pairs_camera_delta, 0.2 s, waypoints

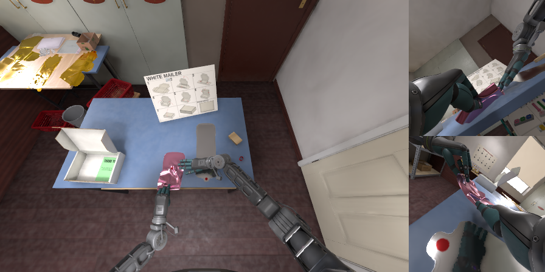R -53 204 840, -21 41 89, -98 -16 -15, 30, tips 56 104 75, 26 144 97, 4 154 102, -17 145 97. L -191 275 729, 1 -44 90, -2 90 44, 0, tips 15 -40 125, 17 -54 126, 6 -45 64, -10 -42 57. Base. Head 0 64. Camera 1593, 0 -44 -90

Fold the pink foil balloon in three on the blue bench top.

R: position x=+2 y=+4 z=+3 rotation rx=-0.5 ry=+1.4 rz=-0.8 grip=-15 thumb thumb_x=+0 thumb_y=+0 thumb_z=+0 index index_x=+0 index_y=+0 index_z=+0 middle middle_x=+1 middle_y=-11 middle_z=+10 ring ring_x=+0 ring_y=+0 ring_z=-1 | L: position x=+1 y=-22 z=-14 rotation rx=-9.5 ry=+0.2 rz=+0.5 grip=+1 thumb thumb_x=+1 thumb_y=-11 thumb_z=-4 index index_x=+2 index_y=+11 index_z=-3 middle middle_x=+0 middle_y=+0 middle_z=+0 ring ring_x=+0 ring_y=+0 ring_z=+0 | base forward=+0 left=+0 turn_left=+0.0
